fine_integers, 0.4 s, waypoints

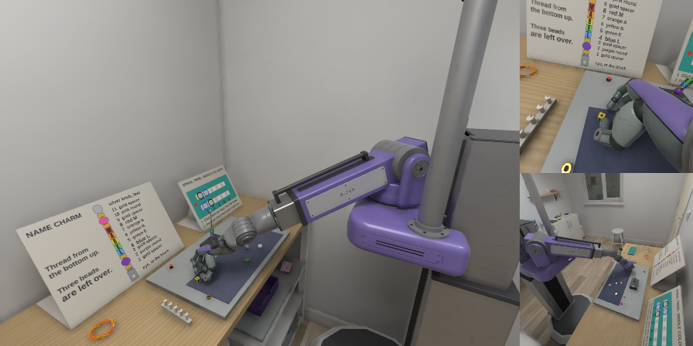R 548 404 833, 9 43 -90, 98 -20 0, 5, tips 18 31 104, 18 65 105, 6 36 87, -8 32 78, -18 33 70. Camera 37 866 1398, 49 -82 -30, -86 -51 0
54791,40362,83343,-21701,-17792,-5072,507,1762,3055,10370,1801,6502,10538,625,3621,8656,-840,3185,7835,-1831,3265,7019

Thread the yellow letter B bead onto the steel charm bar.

54940,41183,81807,-21606,-17799,-5094,508,1769,3064,10339,1796,6495,10539,620,3640,8682,-841,3181,7826,-1756,3212,6975
